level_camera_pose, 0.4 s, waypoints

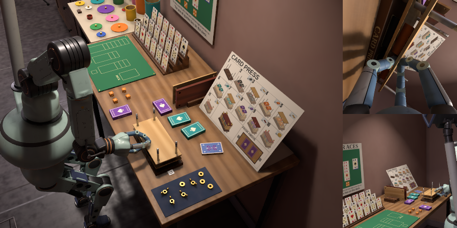R -97 1007 853, 84 35 42, 33 -94 12, 2, tips 0 -14 147, 6 4 145, -4 5 146. Base. Camera 1079, 0 71 71, 100 0 0
R476752463584535542533406512002t500500500i500500500m500500500 B500500500

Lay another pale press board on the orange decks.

R476753463581543541540410516035t500529480i468481470m530480468
